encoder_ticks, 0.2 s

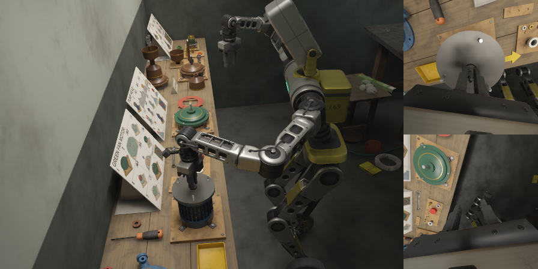R joints 137 69 -111 109 -67 107 -91, 359 -329 351, 0 0 -100, -75 -66 0, 44. L joints 82 60 -74 82 85 -98 1, 487 385 194, 0 0 -100, -35 -94 0, 15. Torso joints 389. Base. Camera 300 1311 1064, 12 -81 -57, -99 -9 -8
3612,2834,783,3290,1291,3262,1015,44,2977,2730,1205,2985,3011,929,2058,15,389,0,0,2048

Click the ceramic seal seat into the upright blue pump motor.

3612,2834,783,3290,1291,3262,1015,44,2970,2731,1204,2986,3009,937,2058,15,389,0,0,2048
